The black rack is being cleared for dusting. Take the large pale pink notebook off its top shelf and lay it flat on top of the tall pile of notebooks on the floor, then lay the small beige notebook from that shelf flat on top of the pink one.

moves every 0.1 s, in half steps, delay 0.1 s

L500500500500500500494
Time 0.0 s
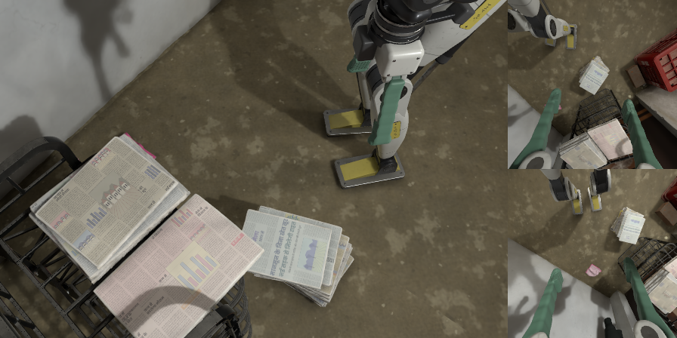C563 R508632431500600500514500401124e559592500 L546647349500600500513500401124e628589382

R500506500499500503500 L498498496499502503500
R499514503495500509500 L496494491493506505481
R500522504492500517500 L491488484489512509500
R500530504491500524500 L488484477485518515479
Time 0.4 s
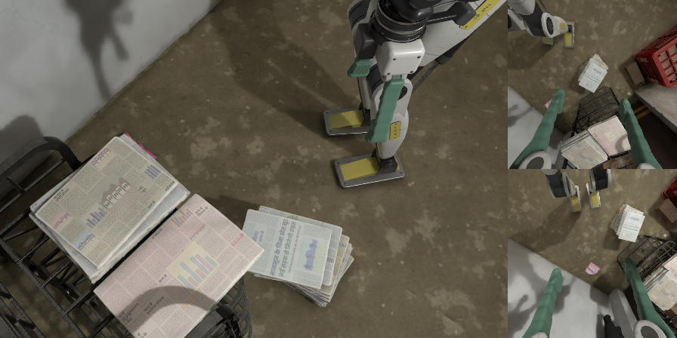C563 R508635432493600497514498401124e560593505 L544645347496600496509496400105e631588380

R497524503490500528500 L484480474480520519500
R494508501492500532500 L483478470479522522477
R494488496496500532500 L482476469481524521500
R495472493500500530500 L482476469481524521476
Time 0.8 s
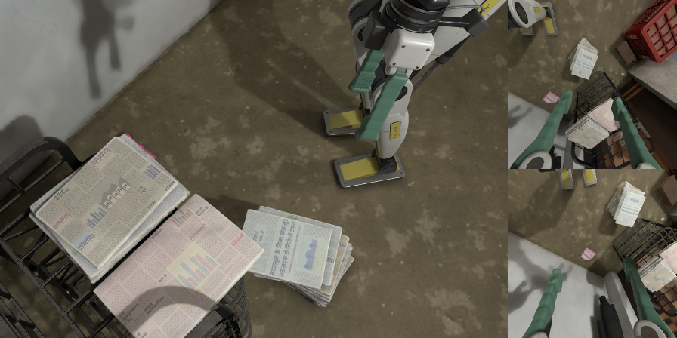C563 R507637432470595492514496401124e549591521 L541641341479596483494481402074e641583372

R496470495501502523500 L482474469481524521500
R497478497503502516500 L484474468482524523477e546468476
R499486498501500508500 L485474470482522523500e545468478
R500492500501500502500 L484474472482522523486e542466471
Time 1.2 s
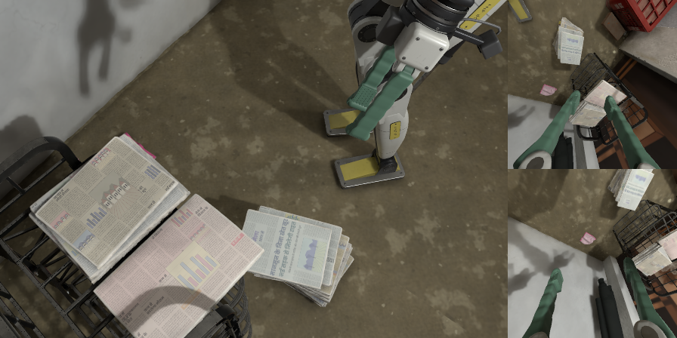C563 R506632431456590494514500401124e533584524 L537635334460588475481465408044e651577364

R500498500 L483474470481524521500
L482472469481524521500
L485472470479524522500
L484472472480524524497
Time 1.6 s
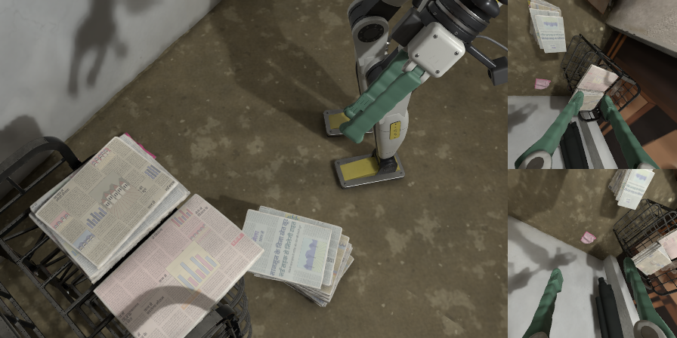C563 R506632431457590494514500401124e533584523 L533629328442576471472449419037e659569357

L484472472482522523500
L484472472481522521500
L484472472479522522500
L484470472479522522500
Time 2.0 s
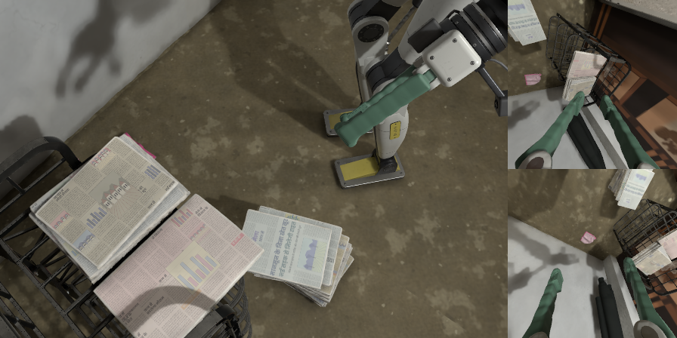C563 R506632431457590494514500401124e533584523 L530623322428563472469434431034e663564353

L487472475479524522500
L487470475479524522500
L487470475481522521500
L484470474481522521500
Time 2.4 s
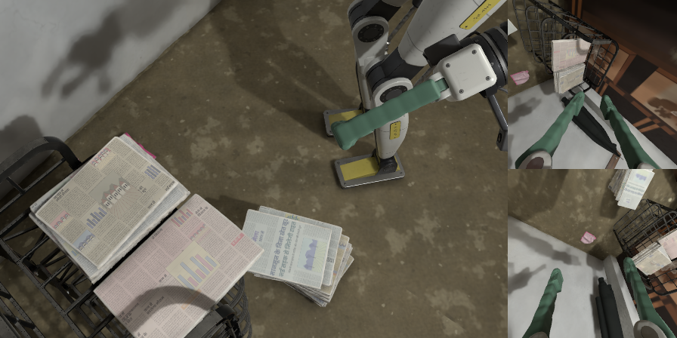C563 R506631431457590494514500401124e533584523 L527616316413544479471418450034e666558345

L485470476481522521500
L487470475479522522500
L488470477479524522500
L486470478481524521500
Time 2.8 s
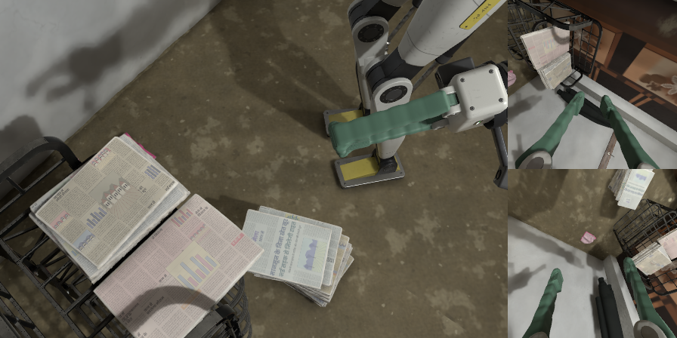C563 R506632431457590494514500401124e533584523 L524609311404527489478408468034e665555337

L487470475481522521500
L488470477481522521500
L489470479481522521500
L489470479479522522500
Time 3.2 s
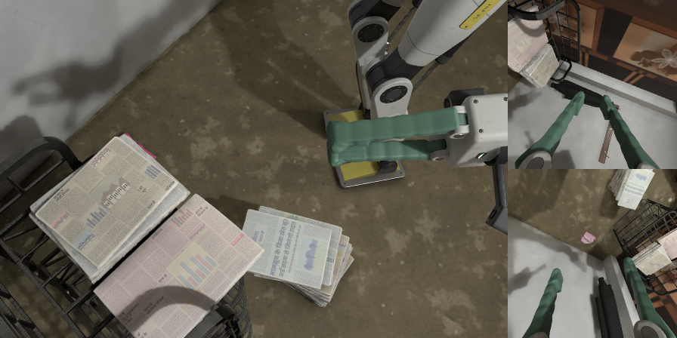C563 R506631431457590494514500401124e533584523 L521603306401510503489402485034e661553327

L490470478481522521500
L490472478482520519500
L493476483485518515500
L495484489490512511500
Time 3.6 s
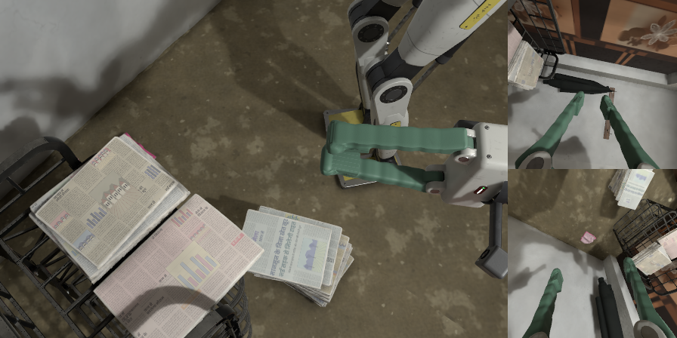C563 R506632431457590494514500401124e533584523 L520597301402498518502400500034e654552318

L498492494494506507500
hold
hold
L500500500
R500502500 L500502500500500500500
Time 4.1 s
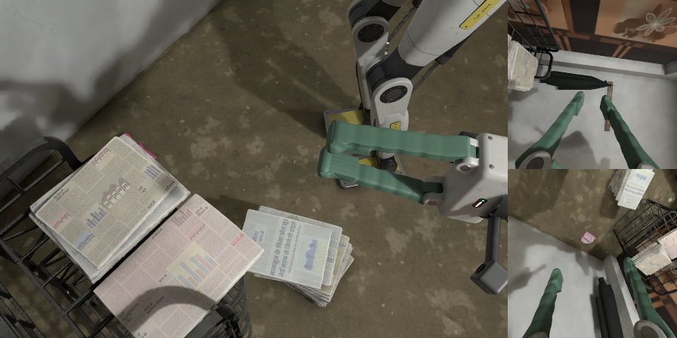C563 R506632431457590494514500401124e533584523 L519596300402495521505400502034e653552317

R502510499e496508500 L500510500e497504499
R503518501e493516499 L500518500e497510499
R503524501e489524500 L502524499e497514499
R503526501499500498500e487530499 L503526501500500500500e498518501
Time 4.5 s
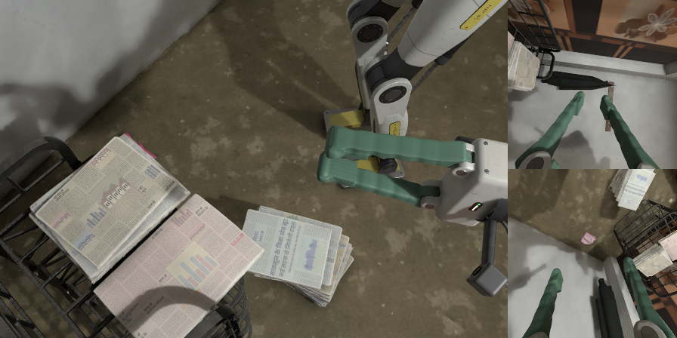C563 R507635431457590494514500401124e532587523 L519599300402496521505400502034e652554316

R503534501e484538498 L501534502e498524501
R502538499e481544497 L500538500500500500500e496532502
R499542498e481546495 L499542498500500500500e496536502
R500548500e483548496 L500546500e494538501
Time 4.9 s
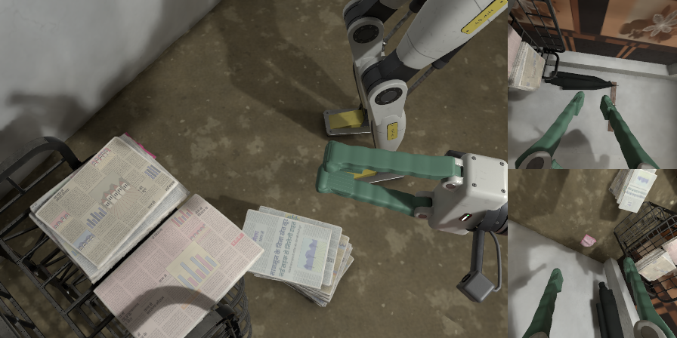C563 R508644431458591494514500401124e528597523 L520608300402496521504400502034e651561316

R500550500e486548497 L500548500e494540501
R498544501e486546497 L500546500e494540501
R498540501e488544497 L500542500e496540502
R497540499e489544496 L498540501e496538502
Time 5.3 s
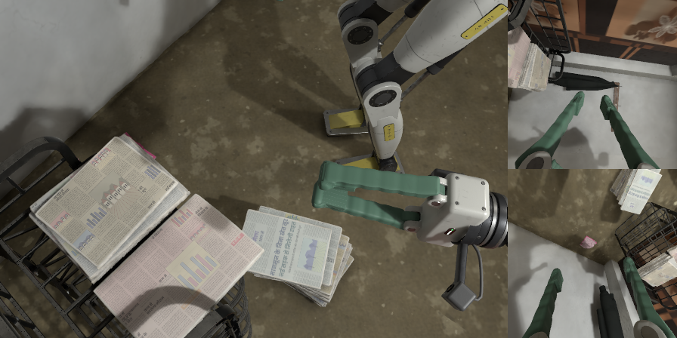C563 R507654431458590494514500401124e525607523 L520619301402496521504400502034e650570316

R500540500e492544497 L500538500e498536501
R500538500e492542497 L500538500e497536499
R500540500e492542497 L500540500e496538500
R498538501e492542497 L500540500e496538500
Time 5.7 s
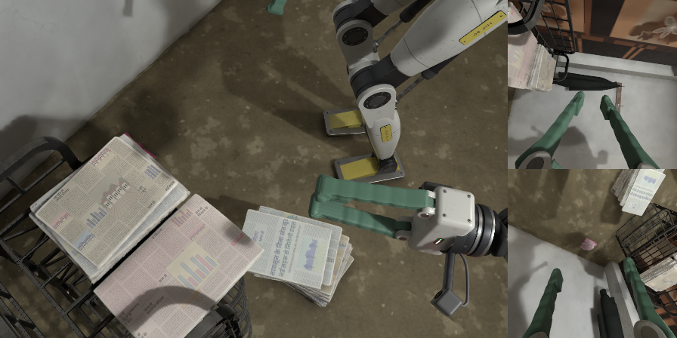C563 R507663431458590494514500401124e523617523 L520628301402496521505400502034e649578316

R500540500e492542497 L500540500e496538502
R500542500e495540498 L498542501e496538500
R497540499e495540498 L498540501e496538500
R497538499e495540498 L500538500e497536499
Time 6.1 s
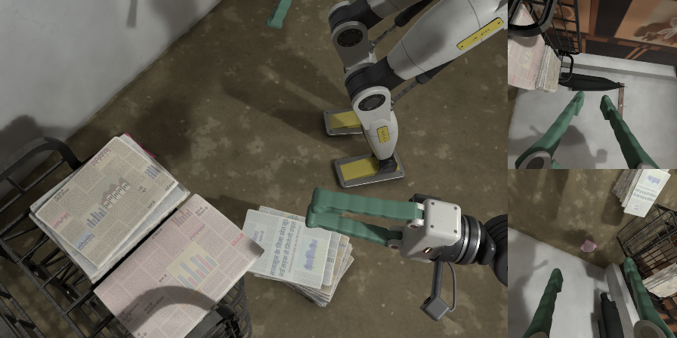C563 R507671431458590494514500401124e522624523 L520636301402496521504400502034e649584317

R500540500e495540498 L500542500e496538500
R500540500e495538498 L500540500e496538500
R500540500e495538498 L500538500e496536502
R500538500e495538498 L500538500e496536500
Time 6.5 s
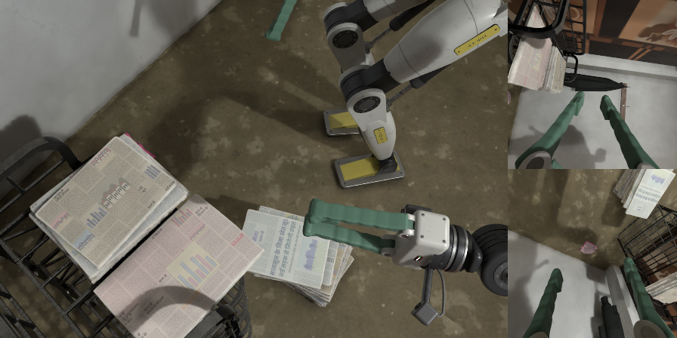C563 R507681431458590494514500401124e521634522 L519645301402496521504400502034e648594317

R500542500e493538499 L500542500e494538501
R500542500501500502500e493538499 L499542498e494538501
R498540501e495538498 L499540498e496536500
R500538500e495538498 L500540500e496534500
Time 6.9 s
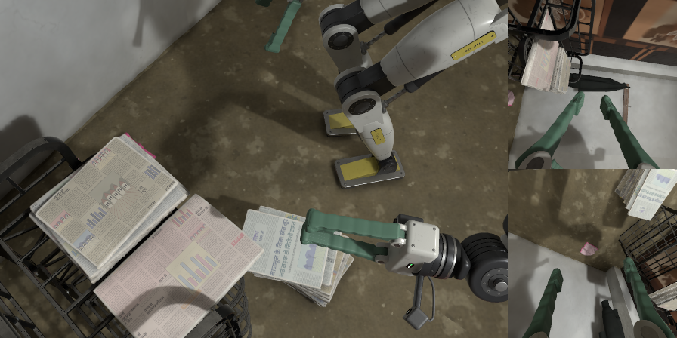C563 R507690431457590494514500401124e519643522 L519654300402496521505400502034e647602317

R500538500e496538500 L500538500e496534500
R500538500e493538499 L500538500e496534500
R499540498e493540499 L500540500e494536501
R499544498e493540499 L498544501e494538501
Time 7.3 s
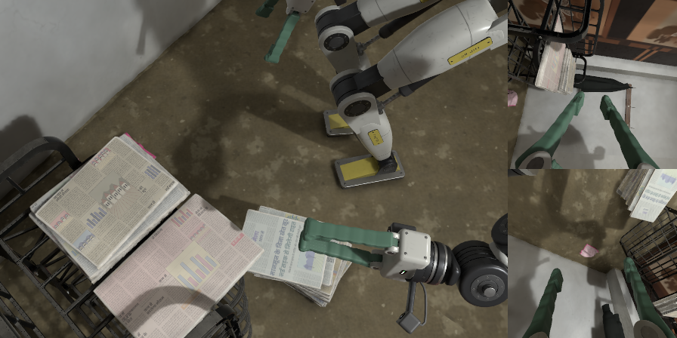C563 R507699431457590494514500401124e518651522 L519663300402496521504400502034e646610317

R500540500e493540499 L500540500e494538501
R500540500e491540500 L500540500e496536500
R500540500e491542500 L500540500e496536500
R498540501e491544500 L500540500e496536500
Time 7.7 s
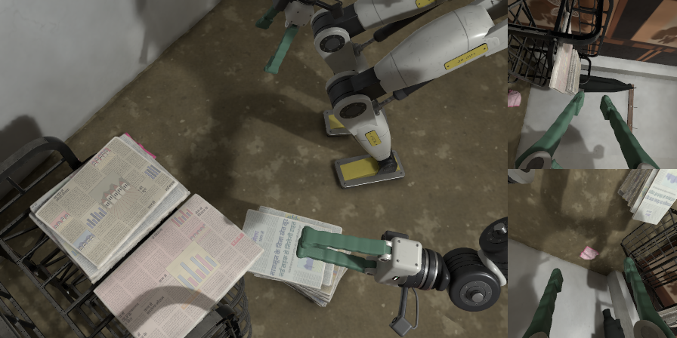C563 R507708431457590494514500401124e516660521 L519672300402496521504400502034e645618317

R500542500e491544500 L500542500e494538501
R500540500e490544498 L500540500e494538502
R500540500e490544498 L500540500e494538502
R498540501e490544498 L500540500e494536501
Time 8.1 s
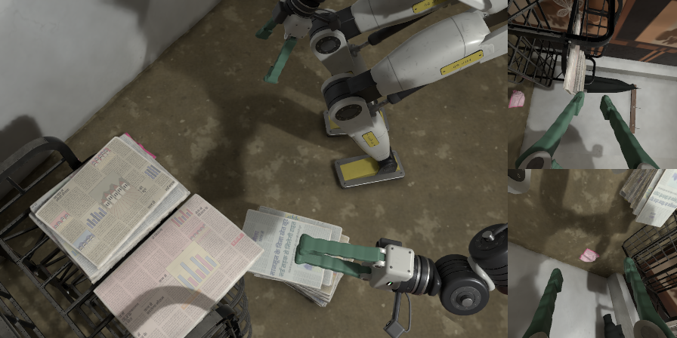C563 R507716431457590494514500401124e514667521 L519680300402496521504400502034e644624317

R498540501e490546498 L500540500e494536501
R500542500e492548497 L500540500e494538501
R500540500e491548495 L500540500501500502500e494538501
R499536498e491548495 L498536501e494536501
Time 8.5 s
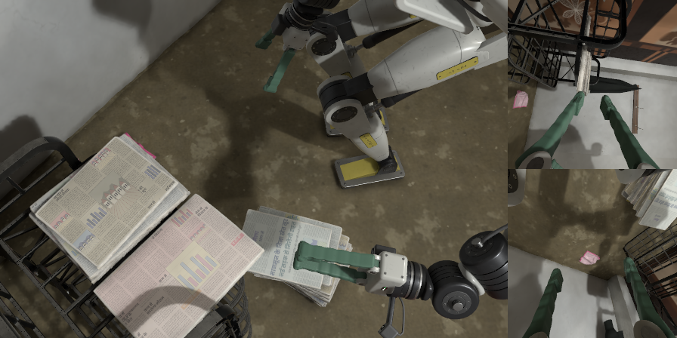C563 R507726431457590494514500401124e512680520 L519690300402496521505400502034e642634317

R500530500e491548495 L498530501e498532501
R500524500e494540496 L500522500e499524503
R498516501e497526497 L502516499e498516501
R498510501e499514498 L500510500e498510501
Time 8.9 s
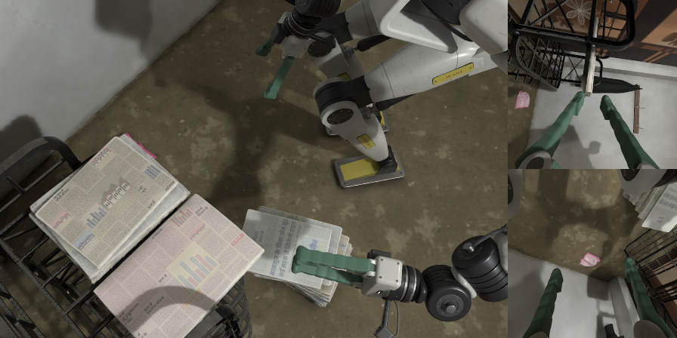C563 R506731431457590494514500401124e510689519 L519695300402495521505400502034e642639318

R500506500e500506500
Re500502500
hold
hold
L485502505
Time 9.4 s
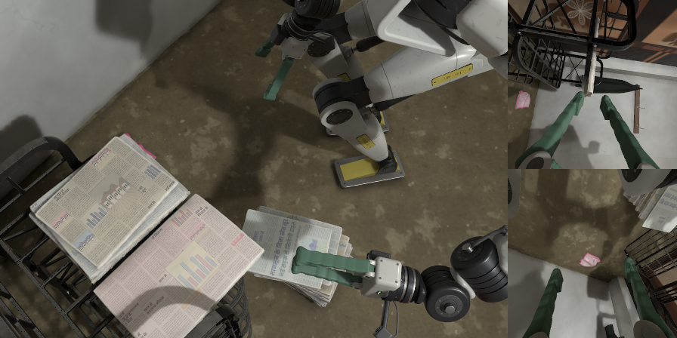C563 R506731431457590494514500401124e510690519 L519696300402495521505400502034e642640318

L468502507
L456502510498500501500
R500500500 L450502511498500501497
L448502511
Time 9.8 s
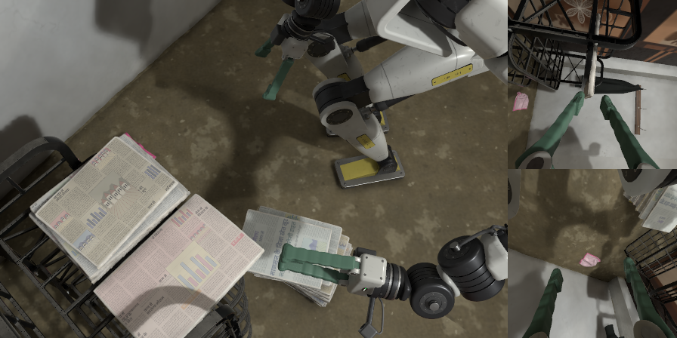C563 R506731431457590494514500401124e510690519 L510696302402495521506400503033e638644315

L448504511
L446502512
L448502511
L456502508
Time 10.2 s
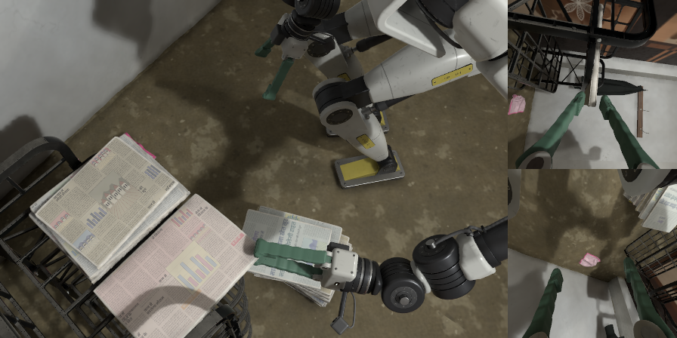C563 R506731431457590494514500401124e510690519 L498696305402495521506400503031e632649313

L466502508
L483502505
L494500502
hold
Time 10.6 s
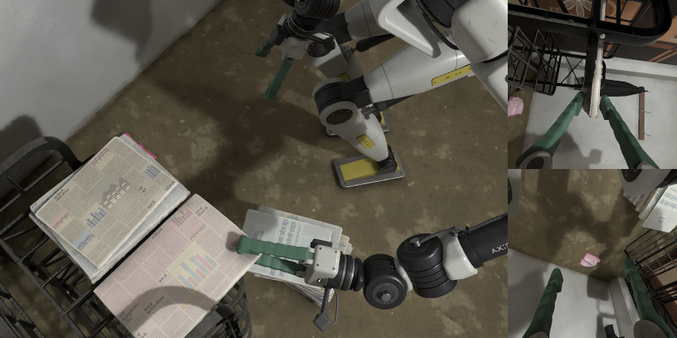C563 R506731431457590494514500401124e510690519 L494696306402495521506400503031e630652312

L500500500500500500469
hold
hold
hold
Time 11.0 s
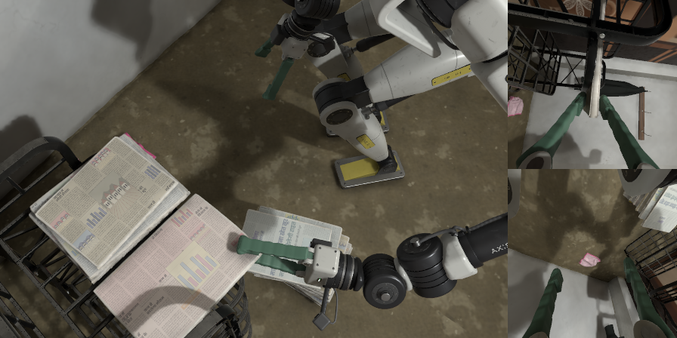C563 R506731431457590494514500401124e510690519 L494696306402495521506400503020e630652312

hold
hold
hold
hold
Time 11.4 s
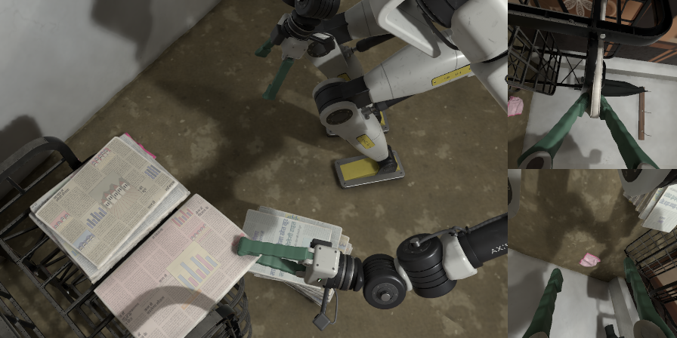C563 R506731431457590494514500401124e510690519 L494696306402495521506400503013e630652312

L502496499501500506500
L502492499503500512500
L507480501505500522500
L518472507506502530500
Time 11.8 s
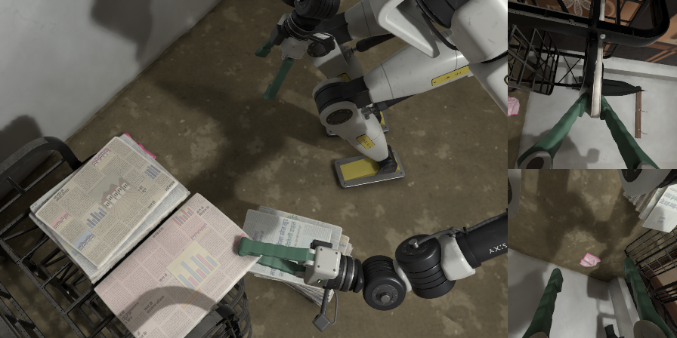C563 R506731431457590494514500401124e510690519 L495695306403487522513401500014e629655314

L537466525507502532500
L555464546508502529500
L566470567506506528500
L570484576499508529500
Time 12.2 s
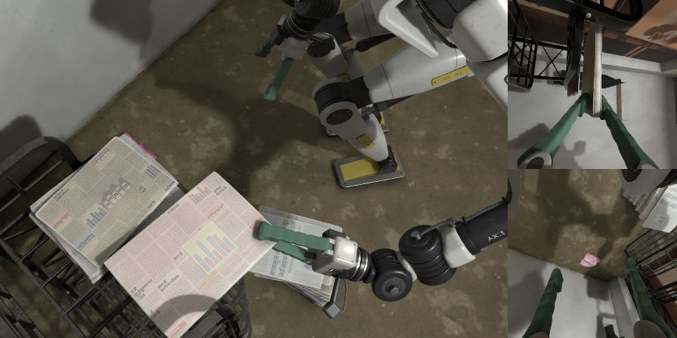C563 R506731431457590494514500401124e510690519 L506688315409467523533406494014e634659325

L571504578497506523500
L573518578497502519500
L574530575495498513500
L571538569495494509500
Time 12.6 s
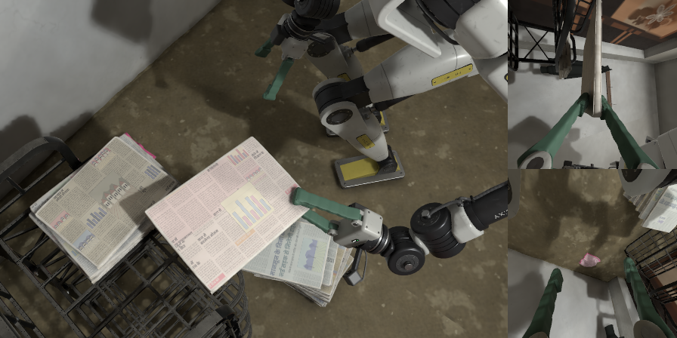C563 R506731431457590494514500401124e510690519 L521692332414455525545411496014e639659334

L569550564497492503500
L564560562497488499500
L554572555499488494500
L547582549500486491500
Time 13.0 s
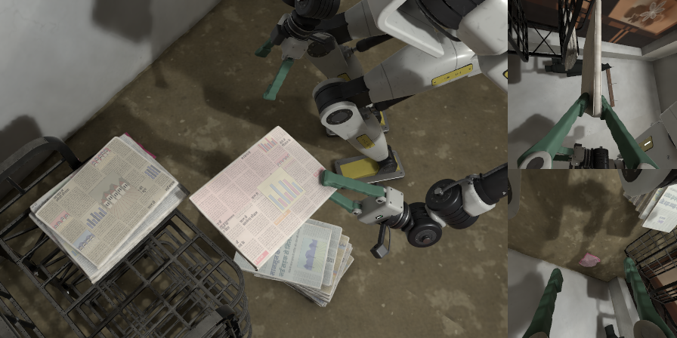C563 R506731431457590494514500401124e510690519 L534703344412456519544410500014e642659342

L535592541501486487500
L525598537504484483500
L517600534503484481500
L513602529502484480500
